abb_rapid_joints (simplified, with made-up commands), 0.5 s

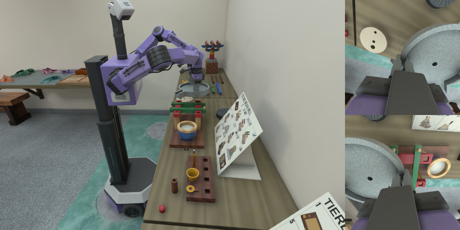R joints 125 28 61 97 -33 -93 83, 514 -97 1015, 1 -1 -100, 5 -100 1, 11. L joints 137 22 47 98 -25 -81 78, 506 96 1015, 0 0 -100, 6 -100 0, 12. Torso joints 726. Base. Camera 359 -1159 1434, 0 88 -47, 100 -2 -4
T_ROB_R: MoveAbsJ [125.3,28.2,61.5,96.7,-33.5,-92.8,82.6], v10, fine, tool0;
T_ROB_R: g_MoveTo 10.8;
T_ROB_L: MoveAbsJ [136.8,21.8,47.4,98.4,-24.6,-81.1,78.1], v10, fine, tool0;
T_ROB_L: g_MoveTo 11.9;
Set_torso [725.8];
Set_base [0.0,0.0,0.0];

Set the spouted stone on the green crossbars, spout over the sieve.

T_ROB_R: MoveAbsJ [122.6,35.7,65.4,97.6,-35.3,-99.1,63.1], v80, fine, tool0;
T_ROB_R: g_MoveTo 0.0;
T_ROB_L: MoveAbsJ [144.5,13.7,48.0,105.1,-18.2,-74.6,100.9], v150, fine, tool0;
T_ROB_L: g_MoveTo 0.0;
Set_base [-0.1,0.0,0.0];
